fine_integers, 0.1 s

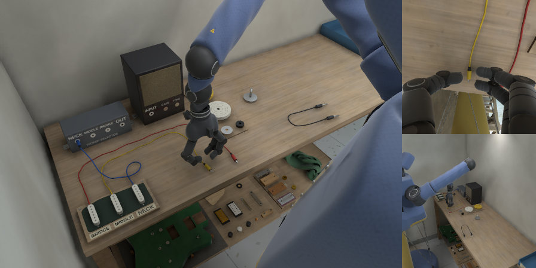R 526 -23 40, -13 2 -99, -11 -99 -1, 24, tips 0 -24 158, 15 22 160, -15 23 160. Base. Camera 48 430 821, 52 -48 -71, -68 -74 0
52630,-2336,3956,-31174,1660,2009,2365,0,-2360,15839,1517,2239,16018,-1517,2271,16043,0,0,0

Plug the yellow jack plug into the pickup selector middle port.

52670,-2422,3548,-31175,1680,2014,2417,0,-2414,15858,1517,2269,16011,-1517,2278,16034,24,-2,-4
